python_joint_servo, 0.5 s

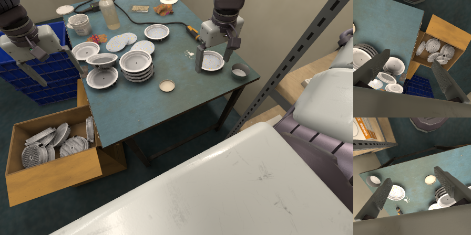R joints -33 135 30 120 -61 25 151, 426 -335 286, 0 0 -100, 0 100 0, 104. L joints 118 10 -125 69 -72 36 146, 604 127 287, 0 0 -100, 0 100 0, 104. Torso joints 723. Camera 114 -32 656, 43 -23 -87, -46 -89 0
right.servo_j([-0.572, 2.350, 0.527, 2.088, -1.063, 0.445, 2.630])
right.gripper.move(0.104)
left.servo_j([2.058, 0.172, -2.176, 1.208, -1.262, 0.624, 2.556])
left.gripper.move(0.104)
torso.move(0.723)

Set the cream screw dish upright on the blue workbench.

right.servo_j([-0.570, 2.349, 0.524, 2.093, -1.060, 0.442, 2.633])
left.servo_j([2.056, 0.174, -2.172, 1.210, -1.265, 0.619, 2.557])
torso.move(0.672)
